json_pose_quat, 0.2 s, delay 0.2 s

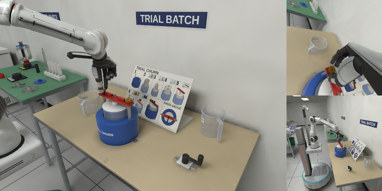R 521 -134 244, -1 0 -100, 75 67 0, 38, tips 22 37 176, 33 96 178, 9 96 178, -14 57 94, -30 55 85. Base. Camera -45 -884 641, 69 58 -44, 63 -78 -3
{"arm": {"position": [0.521, -0.134, 0.244], "rotation": [0.002, -0.409, -0.912, 0.001], "gripper": 0.038, "thumb": [0.022, 0.037, 0.176], "index": [0.033, 0.096, 0.178], "middle": [0.009, 0.096, 0.178], "ring": [-0.014, 0.057, 0.094], "little": [-0.030, 0.055, 0.085]}, "base": [0.000, 0.000, 0.000]}

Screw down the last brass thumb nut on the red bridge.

{"arm": {"gripper": 0.028, "thumb": [0.022, 0.041, 0.176], "index": [0.034, 0.089, 0.178], "middle": [0.009, 0.090, 0.178], "ring": [-0.015, 0.057, 0.094], "little": [-0.030, 0.055, 0.084]}}
